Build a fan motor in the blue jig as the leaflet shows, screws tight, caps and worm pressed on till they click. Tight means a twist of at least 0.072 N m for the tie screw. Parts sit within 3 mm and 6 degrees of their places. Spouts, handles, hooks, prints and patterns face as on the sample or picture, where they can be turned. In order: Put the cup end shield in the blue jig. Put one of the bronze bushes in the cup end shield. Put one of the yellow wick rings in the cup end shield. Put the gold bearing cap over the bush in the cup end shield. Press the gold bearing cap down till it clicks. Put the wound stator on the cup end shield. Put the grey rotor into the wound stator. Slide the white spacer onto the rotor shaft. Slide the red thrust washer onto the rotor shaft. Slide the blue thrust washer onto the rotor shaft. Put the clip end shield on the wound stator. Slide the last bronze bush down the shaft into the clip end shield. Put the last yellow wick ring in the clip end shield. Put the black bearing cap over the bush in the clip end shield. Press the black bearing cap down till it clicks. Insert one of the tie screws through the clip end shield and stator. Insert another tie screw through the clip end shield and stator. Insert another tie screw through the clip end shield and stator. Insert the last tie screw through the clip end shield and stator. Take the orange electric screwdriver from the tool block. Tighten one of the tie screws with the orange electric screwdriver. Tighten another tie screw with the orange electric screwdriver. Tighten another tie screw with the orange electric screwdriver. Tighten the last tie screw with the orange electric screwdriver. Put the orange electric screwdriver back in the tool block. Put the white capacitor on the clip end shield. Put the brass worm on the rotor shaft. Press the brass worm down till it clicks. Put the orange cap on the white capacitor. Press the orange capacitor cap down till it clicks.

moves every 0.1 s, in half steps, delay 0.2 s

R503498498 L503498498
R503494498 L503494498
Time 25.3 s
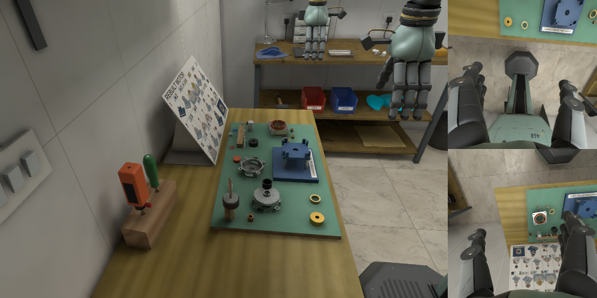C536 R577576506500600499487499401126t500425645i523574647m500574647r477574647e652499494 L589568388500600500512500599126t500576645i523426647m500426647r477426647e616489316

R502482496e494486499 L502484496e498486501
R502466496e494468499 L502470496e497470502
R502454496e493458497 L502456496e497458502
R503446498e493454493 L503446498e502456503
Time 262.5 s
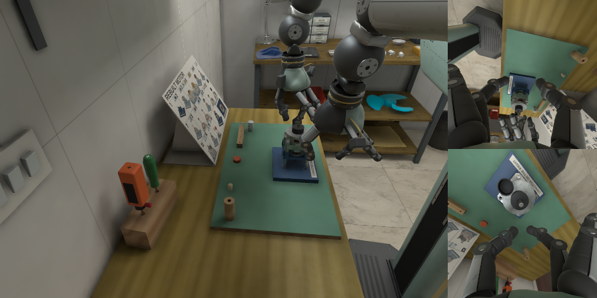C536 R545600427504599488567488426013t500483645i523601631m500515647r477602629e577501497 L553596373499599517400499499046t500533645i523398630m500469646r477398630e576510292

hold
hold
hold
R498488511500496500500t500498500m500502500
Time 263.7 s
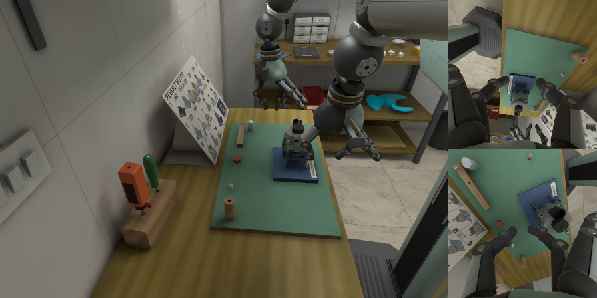C536 R532605455508599493594491468017t500482645i523601631m500517647r477602629e580498503 L553596373499599517400499499046t500533645i523398630m500469646r477398630e576510292

R461550594503434505500e488564525
R460556596503432505500e490568524
R461558594502436506500e492566520
R465560586501444504500e492566513
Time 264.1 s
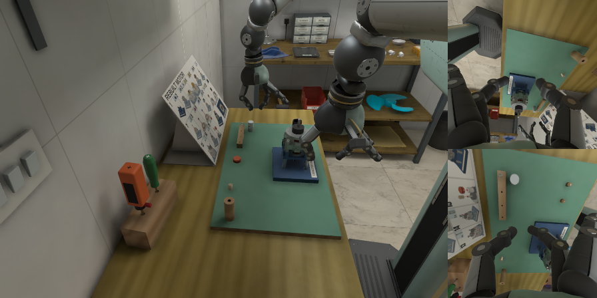C536 R522616476506600499598494518017t500482645i523601631m500517647r477602629e578510508 L553596373499599517400499499046t500533645i523398630m500469646r477398630e576510292

R472558571501456504500e493564507
R480552551501470504500e493552500
R487544534501482502500e491544494
R494532516501490502500e493534493
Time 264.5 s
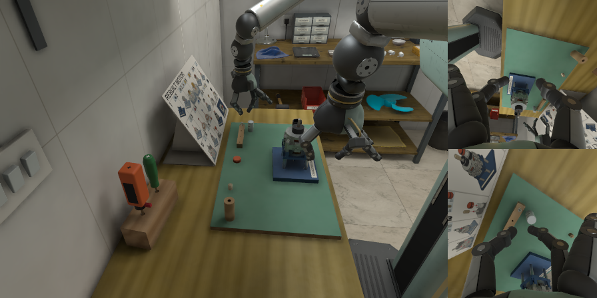C536 R515629492504600500587496549017t500482645i523601631m500517647r477602629e577523511 L553596373499599517400499499046t500533645i523398630m500469646r477398630e576510292

R501522504e495526496
hold
hold
hold
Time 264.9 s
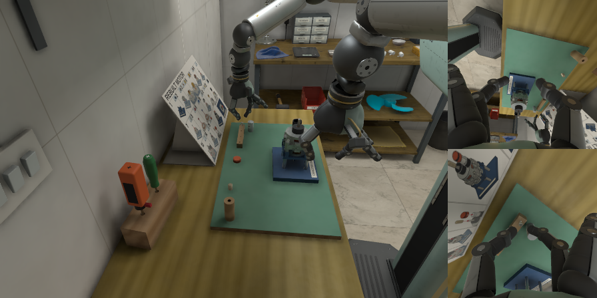C536 R514635494504600501585496553017t500482645i523601631m500517647r477602629e576528510 L553596373499599517400499499046t500533645i523398630m500469646r477398630e576510292

hold
hold
R502508499
R500516497
R502522499
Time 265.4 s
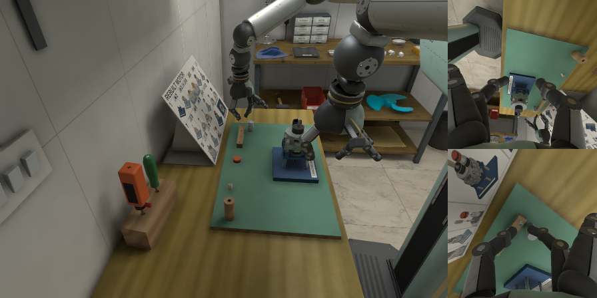C536 R514635494504600501585497553017t500482645i523601631m500517647r477602629e576529510 L553596373499599517400499499046t500533645i523398630m500469646r477398630e576510292

R503522500
R504518502501500502500
R503510500
R503504500
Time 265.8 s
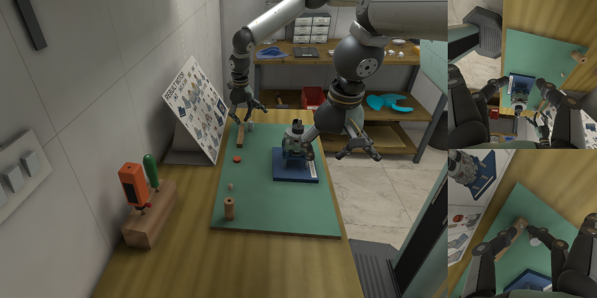C536 R513640494503600501585497553017t500482645i523601631m500517647r477602629e576532509 L553596373499599517400499499046t500533645i523398630m500469646r477398630e576510292

hold
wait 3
Rt500503500m500496500
Rt500505500m500494500
hold
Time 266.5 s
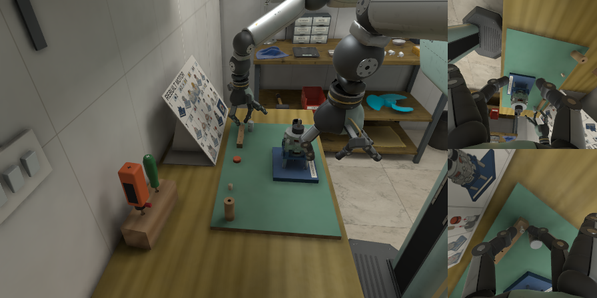C536 R513641493503600501585497553016t500482645i523601631m500516647r477602629e575532509 L553596373499599517400499499046t500533645i523398630m500469646r477398630e576510292

Rt500505500m500494499
Rt500505500m500494499
Rt500502500m500497500
Rt500501499i500501499m500498499r500499501
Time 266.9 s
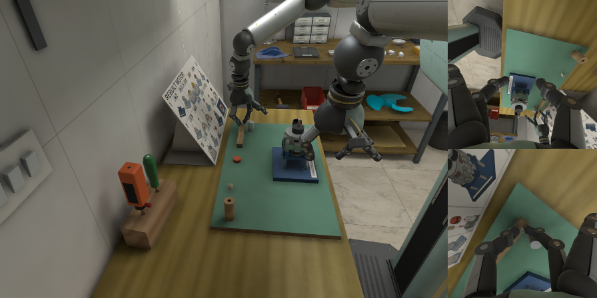C536 R513641493503600501585497553006t500487645i523601631m500510647r477602629e576532509 L553596373499599517400499499046t500533645i523398630m500469646r477398630e576510292

Ri500499500r500498502
hold
Rr500497503
hold
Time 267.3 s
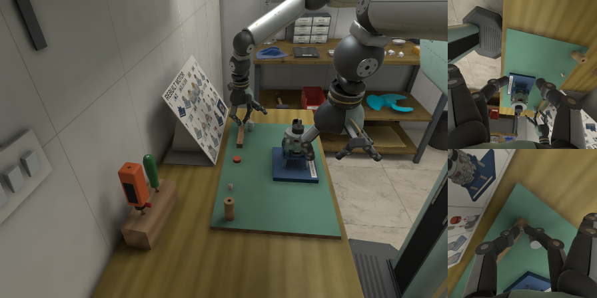C536 R513641494503600501585497553006t500487645i523598633m500510647r477601630e576532509 L553596373499599517400499499046t500533645i523398630m500469646r477398630e576510292

hold
R503490500
R503480500
R504472502
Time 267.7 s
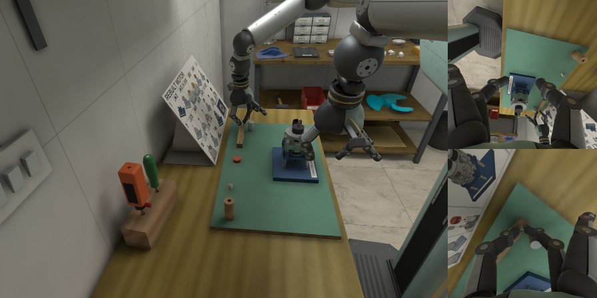C536 R513640493503600501585497553006t500486645i523596635m500510647r477599632e576532509 L553596373499599517400499499046t500533645i523398630m500469646r477398630e576510292

R504470502
R503472500
R503482500
R503490500
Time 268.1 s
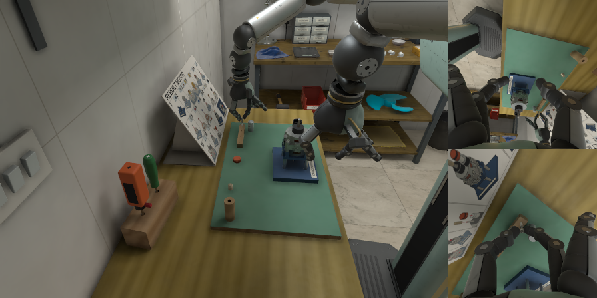C536 R514634494503600501585497553006t500486645i523596635m500510647r477599632e576528510 L553596373499599517400499499046t500533645i523398630m500469646r477398630e576510292

R503496500
hold
hold
hold
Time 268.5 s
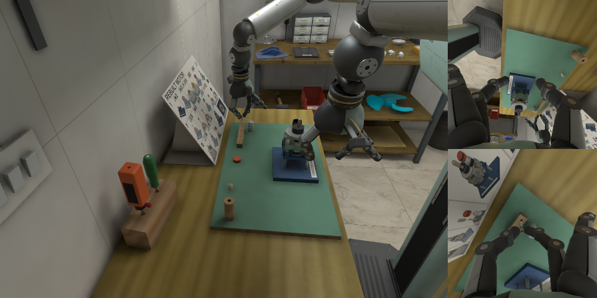C536 R513633493503600501585497553006t500486645i523596635m500510647r477599632e576527510 L553596373499599517400499499046t500533645i523398630m500469646r477398630e576510292

R506486498500498500500
R510474490500496500500
R520460473500494500500
R531450454500488500500
R546444431500480500500
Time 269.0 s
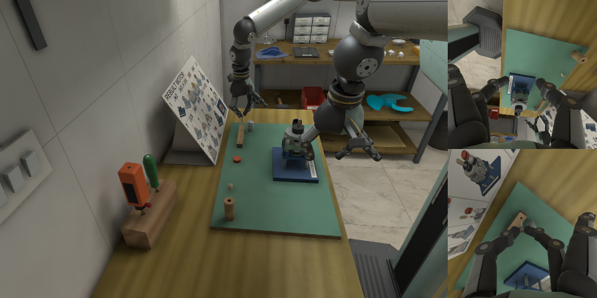C536 R515630492503600501584497555006t500486645i523596635m500510647r477599632e577524512 L553596373499599517400499499046t500533645i523398630m500469646r477398630e576510292

R558446412500474500500
R564448403499468498500
R566454402500466497500
R563462402502466499500
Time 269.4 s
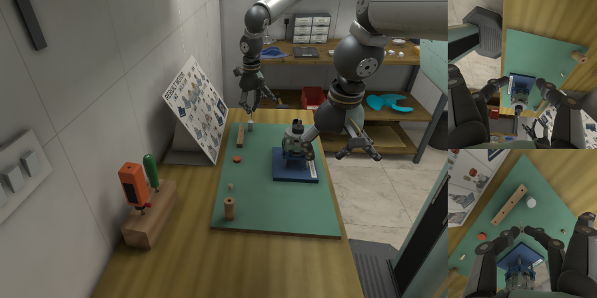C536 R525618475502600502573497568006t500486645i523596635m500510647r477599632e579515513 L553596373499599517400499499046t500533645i523398630m500469646r477398630e576510292

R565466401502468499500
R559472410499474498500
R552480424499482498500
R540490442499488498500
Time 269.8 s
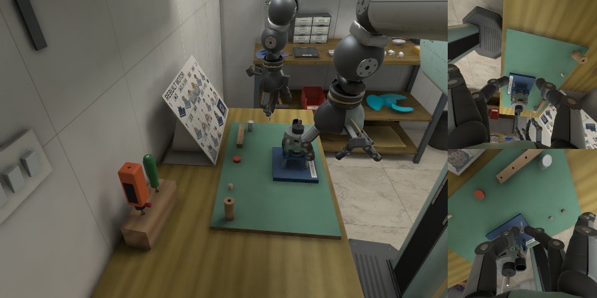C536 R539610454502600504554495584006t500486645i523596635m500510647r477599632e577509505 L553596373499599517400499499046t500533645i523398630m500469646r477398630e576510292

R530498459499492498500e491492470
R518506477e493498480
R507510493e494508492
R503508500
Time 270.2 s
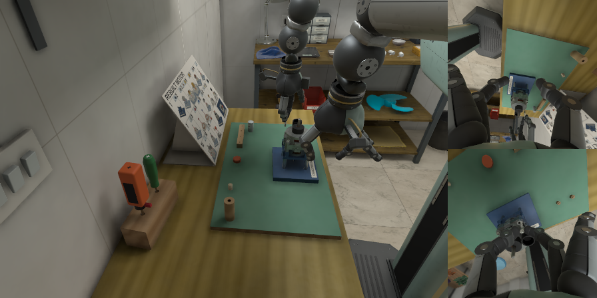C536 R546608442502600504547495588006t500486645i523596635m500510647r477599632e575508499 L553596373499599517400499499046t500533645i523398630m500469646r477398630e576510292

hold
hold
hold
hold
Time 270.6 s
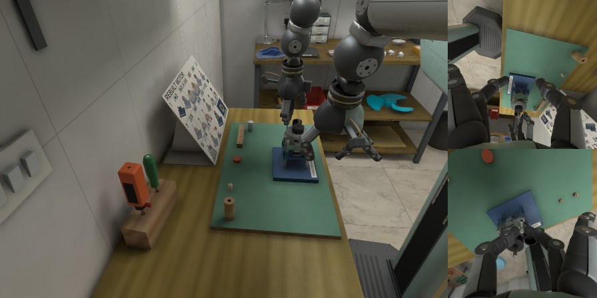C536 R547610441503600504547495588006t500486645i523596635m500510647r477599632e575509499 L553596373499599517400499499046t500533645i523398630m500469646r477398630e576510292

hold
hold
R504504502
R504508502
R504510502
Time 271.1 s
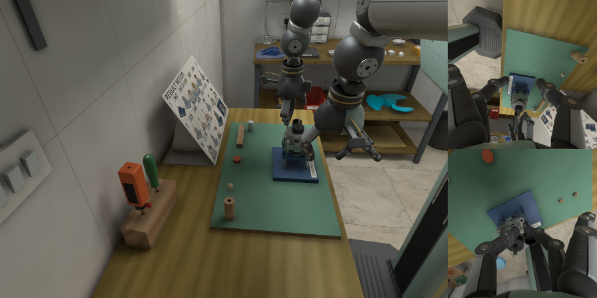C536 R547610441503600504547495588006t500486645i523596635m500510647r477599632e575509499 L553596373499599517400499499046t500533645i523398630m500469646r477398630e576510292

R504508502
R503504500
R501504502
hold
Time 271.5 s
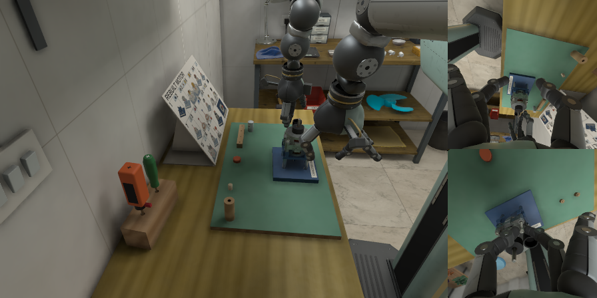C536 R547612441503600504547495588006t500486645i523596635m500510647r477599632e574510499 L553596373499599517400499499046t500533645i523398630m500469646r477398630e576510292

hold
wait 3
Rt500501500i500502498m500499500
Rt500499500i500501500m500499500
Rm500501500
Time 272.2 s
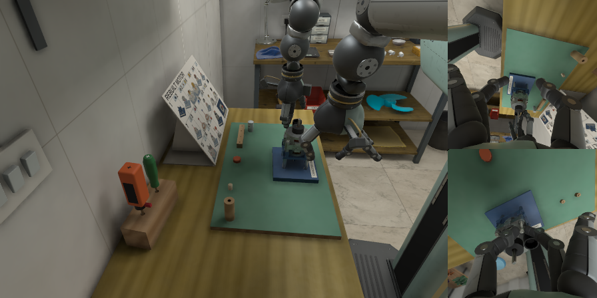C536 R547613441503600504547495588006t500486645i523596635m500510647r477599632e574510499 L553596373499599517400499499046t500533645i523398630m500469646r477398630e576510292

Rt500499500
Rt500499500i500501500m500502500
Rt500498500i500498502m500502500
Rt500498500i500501499m500504500r500501499
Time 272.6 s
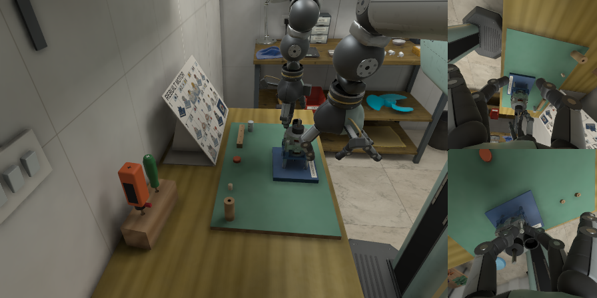C536 R547613441503600504547495588008t500485645i523596635m500511647r477599632e574510499 L553596373499599517400499499046t500533645i523398630m500469646r477398630e576510292

Ri500504497r500502498
Ri500506495m500502500r500503497
Ri500505495
R503494500i500503497r500502498
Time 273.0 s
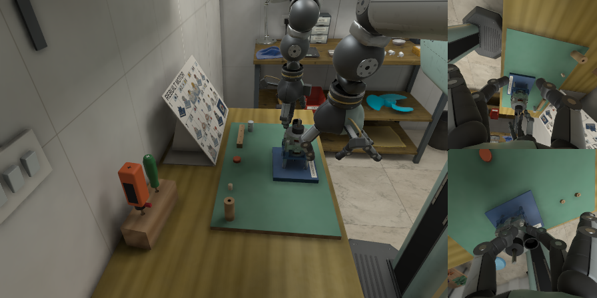C536 R547613441503600504547495588013t500484645i523598633m500515647r477600631e574510499 L553596373499599517400499499046t500533645i523398630m500469646r477398630e576510292

R503488500i500502498
R504476502
R504462502e510460493
R502456503e512450486
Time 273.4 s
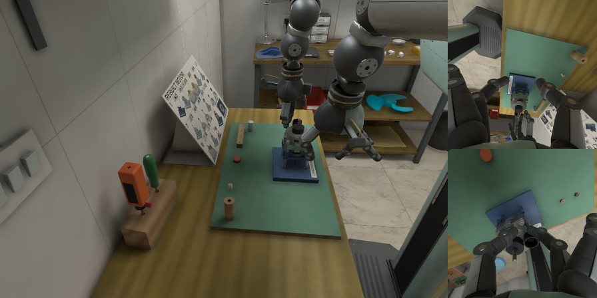C536 R547611441503600504547495588014t500483645i523602630m500515647r477602629e575509500 L553596373499599517400499499046t500533645i523398630m500469646r477398630e576510292

R503454500
R504464502
R502474503
R501486502
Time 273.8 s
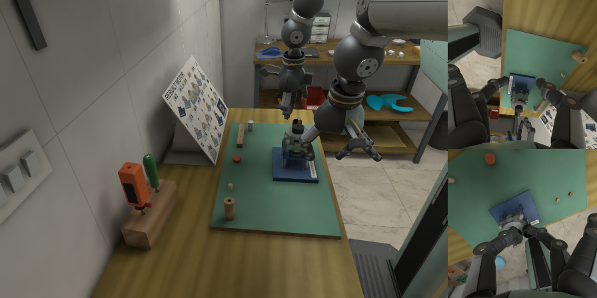C536 R547602441502600504547496588014t500483645i523602629m500515647r477602629e578500499 L553596372499599517400499499046t500533645i523398630m500469646r477398630e576510292

R501494502
hold
hold
hold
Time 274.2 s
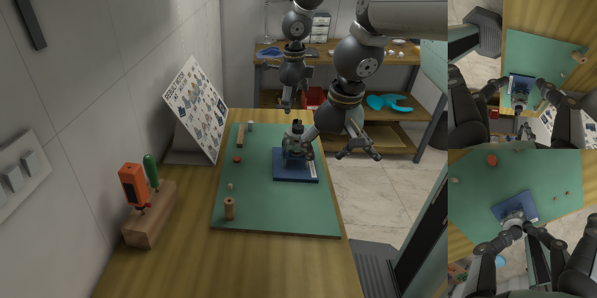C536 R547599441503600504547495588014t500483645i523602629m500515647r477602629e578499499 L553596373499599517400499499046t500533645i523398630m500469646r477398630e576510292

hold
R502500499 L504498499 B500500499
R500500493500498500500 L507498493500498500500 B500500495
R498498484500494500500 L508498484500494500500 B500500489
R498498477500494500500 L511498480500494500500 B500500485
R497498475500494500500 L512498479500494500500 B500500484
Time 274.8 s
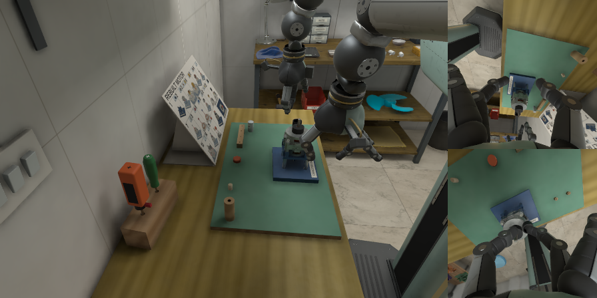C536 R547599441503600504547495588014t500483645i523602629m500515647r477602629e579499498 L553596372499598517400499499046t500533645i523398630m500469646r477398630e576511292

R496498481500494500500 L511498480498494501500 B500500485
R498500484500494500500 L508498484498496501500 B500500488
L507498493500498500500 B500500493
R502498499
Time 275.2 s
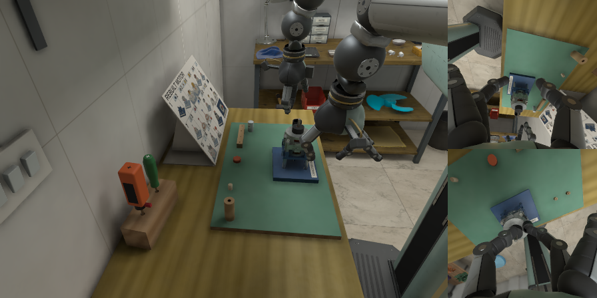C536 R547599441503600504546495588014t500483645i523602629m500515647r477602629e581500497 L553596372499599517400499499046t500533645i523398630m500469646r477398630e575514292

hold
R503498500
hold
hold
hold
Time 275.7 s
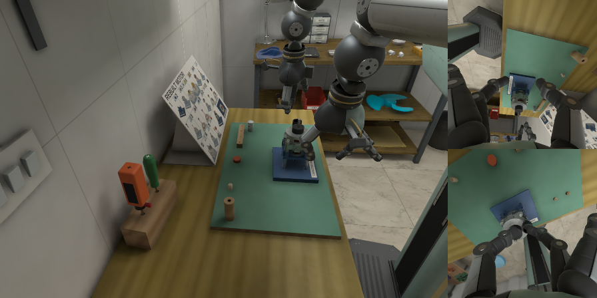C536 R547599441503600504546495588014t500483645i523602629m500515647r477602629e581500497 L553596372499599517400499499046t500533645i523398630m500469646r477398630e575514292

Lt500505502i500502502m500494502r500502502
Lt500518504i500510507m500481503r500510507
Lt500532503i500519513m500472503r500519513
Lt500536499i500524514m500464499r500524514
Li500518509m500473497r500518509
Li500511505r500511505
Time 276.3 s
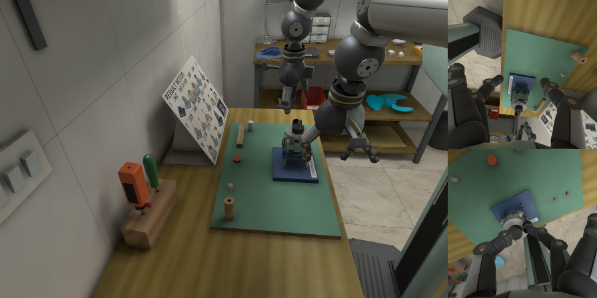C536 R547599441503600504546495588014t500483645i523602629m500515647r477602629e581500497 L553596372499599517400499499087t500553649i523411639m500448650r477411639e575514292

Lt500509497m500494498
hold
R504498502t500499500m500501500 L501498502t500502499i500502501m500501500r500502501
R508490511500506500500t500495500m500505500 L492492499500498500500t500497499i500505500m500504500r500505500
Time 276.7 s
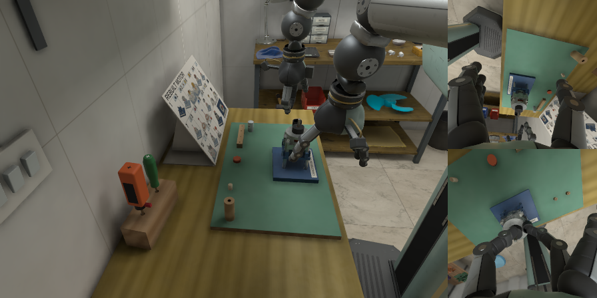C536 R547599441503600504546495588014t500483645i523602629m500515647r477602629e581500497 L553596372499599517400499499126t500573646i523425646m500427647r477425646e575514292

R513482525499512498500t500492500m500508500 L476486497500494500500t500492500i500509500m500508500r500509500
R522480548494528495500t500489500m500510500e524490552 L445486495500484500500t500490500i500511500m500510500r500511500
R534482572490546492500t500488500m500511500e541484576 L415490494500474500500t500490500i500510500m500511500r500510500
R535486578490558492500t500490500m500509500 L398494494501464502500t500492500i500510500m500511500r500510500
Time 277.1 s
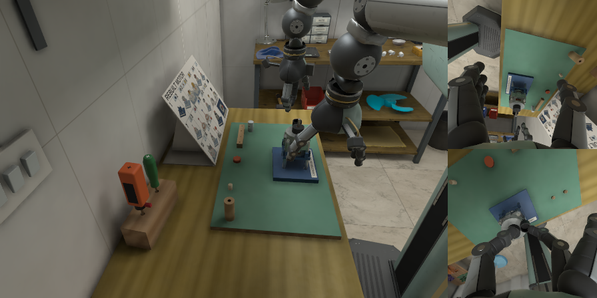C536 R548597445504600503553495585023t500479645i523602629m500520647r477602629e584498504 L549594371499598517400499495118t500569645i523433647m500433647r477433647e574513292

R534488576487562492500 L387496492501456502500t500493499i500511499m500510499r500511499
R534490572485564493500 L383498490501448502500t500494499i500511499m500510499r500511499e469488532
R533492567487564495500 L384500491502442503500t500494500i500511500m500511500r500511500e464486540
R534494566485564496500 L386500495502440503500t500493500i500510500m500511500r500510500
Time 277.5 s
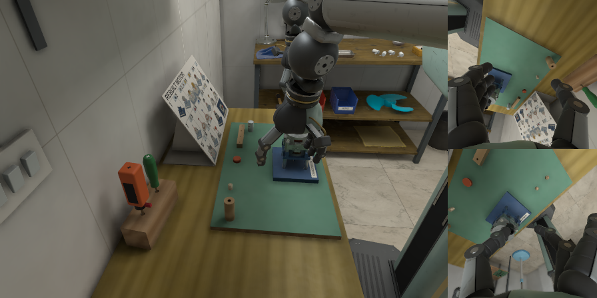C536 R555594461509599491584498554044t500468645i523602629m500530647r477602629e597500525 L525593369494598517406500466095t500559645i523446647m500446647r477446647e568512298

R536496568484564499500 L383500497502438503500t500492500i500506500m500506500r500506500
R536498572486562500500 L384500501501438504500t500491500i500505500m500505500r500505500
R537500574486558500500 L382500503501438504500t500490500i500503500r500503500
R533504565490544500500 L383500504501442504500t500499500e450496582
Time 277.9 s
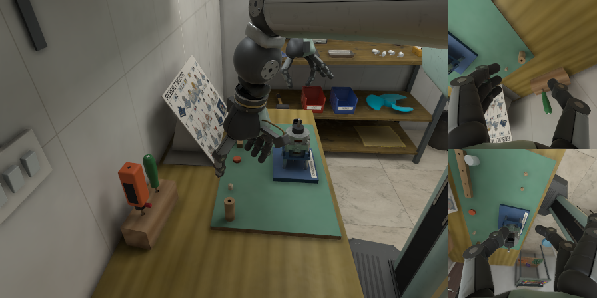C536 R562593476502597477600500508045t500467645i523602629m500530647r477602629e617508545 L499594367486598514431501428078t500552645i523456646m500457646r477456646e559511308

R527506552494532502500 L381500505501444504500t500489500i500508500m500508500r500508500
R516506533497520502500 L388500508501452504500t500500499i500501500m500501500r500501500
R510508517498510501500e523504508 L401500509500464503500t500497499
R505506507 L419498506500474503500t500499500m500497500
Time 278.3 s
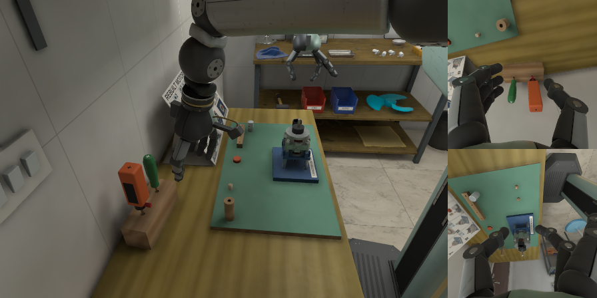C536 R568594490493595470597500476045t500467645i523602629m500530647r477602629e633514554 L473594368480598507467500405066t500545645i523461646m500461647r477461646e548511328

L440498505500484503500t500498500
L463498504500490503500
L478496503500494503500
L487496502
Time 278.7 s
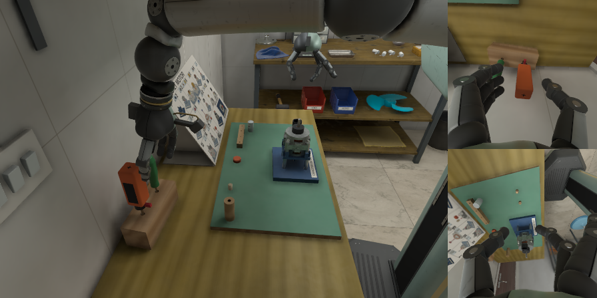C536 R568596491492595470597500474045t500467645i523602629m500530647r477602629e635514555 L456595369479598504485500401066t500543645i523459646m500460647r477459646e542515346

L493498500
hold
L503498500
hold
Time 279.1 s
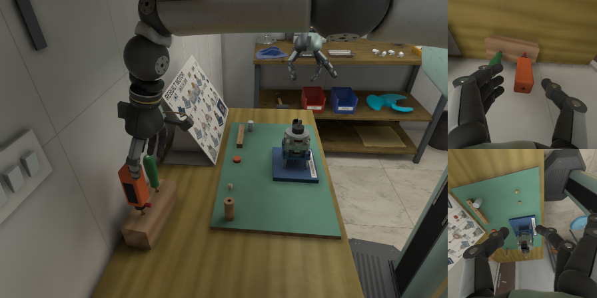C536 R568595491492595470597500474045t500467645i523602629m500530647r477602629e635514555 L453594370478597503487500401066t500543645i523459646m500459647r477459646e542516351

hold
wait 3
R502498496 L507500495
hold
hold
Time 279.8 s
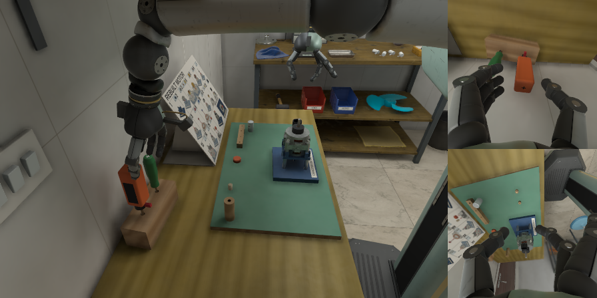C536 R568595491492595470597500474045t500467645i523602629m500530647r477602629e635514555 L453594370478597503486500401066t500543645i523459646m500459647r477459646e542516351

hold
hold
R500498497 L507498495500498500500 B500500499
R498498494500498500500 L508498487 B500500496
R492500489500496500500 L509500474501496502500 B500500493
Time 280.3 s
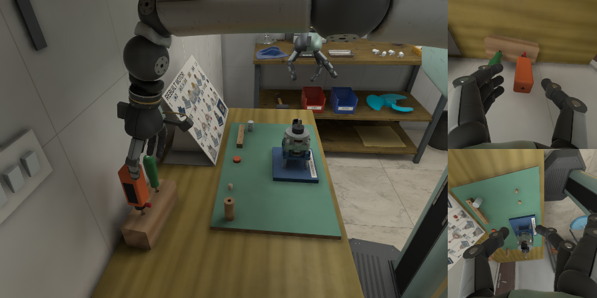C536 R568595491492595470597500474045t500467645i523602629m500530647r477602629e635514554 L453594370478597503487500401066t500543645i523459646m500459647r477459646e542516350

R488500484500496500500 L511500463500494500500 B500500489
R485498479500494500500 L514498454500494500500 B500500485
R484498477500492500500 L516498450500494500500 B500500482
R482498474500492500500 L516498442500492500500 B500500481
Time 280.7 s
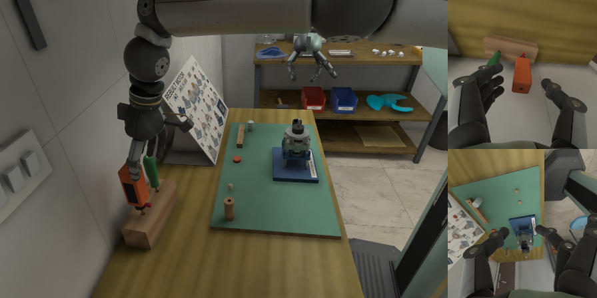C536 R568595490492595470597500474045t500467645i523602629m500530647r477602629e634513554 L453594369477597503487500401066t500543645i523459646m500459647r477459646e541515346

R479498473500492500500 L518500438500490500500 B500500479
R479500473500492500500 L516498440500492500500 B500500480
R482498474500492500500 L515498441500492500500e511494463 B500500480
R483498475500492500500 L514498446500492500500 B500500482
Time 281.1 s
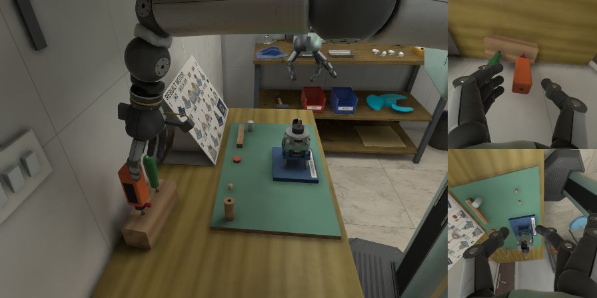C536 R568595490492595470597500474045t500467645i523602629m500530647r477602629e635511552 L453595369477597503487500401066t500543645i523459646m500459647r477459646e539515342

R485498479500494500500 L514498454500494500500 B500500484
R488500484500496500500 L512498462500494500500 B500500487
R493500490500496503500 L510498473 B500500490
R497498495 L507498485500498500500 B500500494
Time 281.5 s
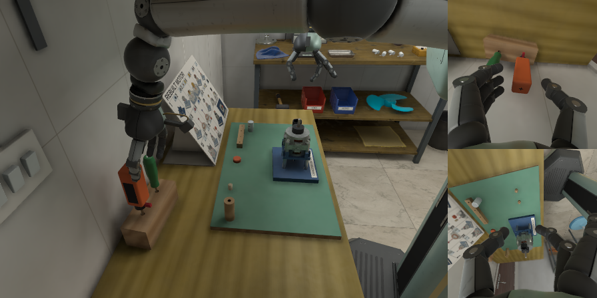C536 R568595490493595470597499474045t500467645i523602629m500530647r477602629e636511551 L453595369477597503488500401066t500543645i523459646m500459647r477459646e538514340

R500498497500500500500
L503498500
hold
hold
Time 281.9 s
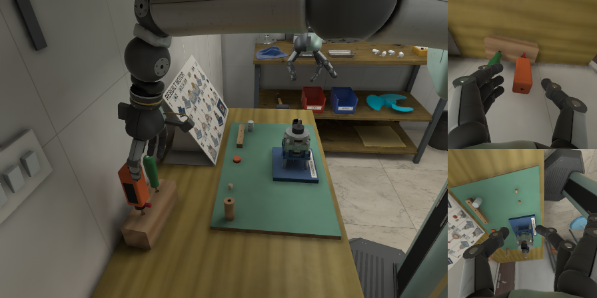C536 R568595490492595470597500474045t500467645i523602629m500530647r477602629e636511550 L453595369477597503487500401066t500543645i523459646m500459647r477459646e538514340

hold
L494484502
L482472503
L466482507
L457498508498502501500
